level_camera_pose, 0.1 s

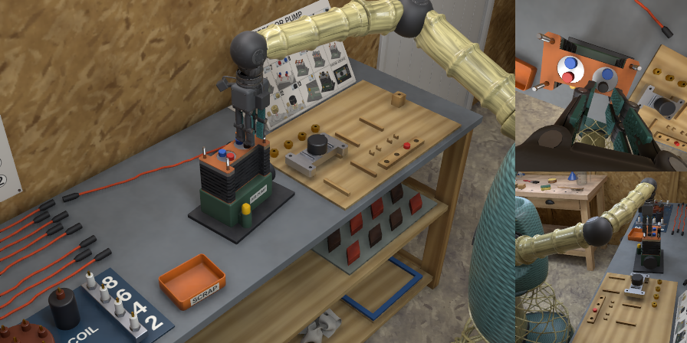R -28 963 1385, 0 100 1, 62 -1 78, 28. Camera 1197, -1 62 79, 100 1 0
R493741596500600501562499578028

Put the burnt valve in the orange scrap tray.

R493745596500600501562500578028
